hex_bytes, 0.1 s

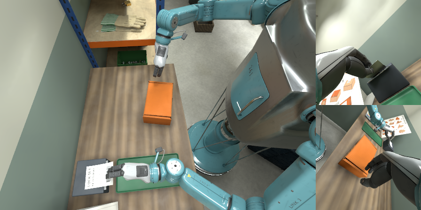R 18 546 504, -11 98 16, -23 14 -96, 30, tips 15 24 124, 21 70 126, 4 69 126. L -150 581 45, -86 50 -9, 50 87 5, 0, tips 16 -43 123, 21 -54 124, 5 -54 124. Base. Camera 684, 2 87 49, 100 -2 0

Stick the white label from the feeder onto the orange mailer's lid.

800800800800800800AF78008008008008008008008008007FB7B0782800800800FFF800800800800800800800800800800800800
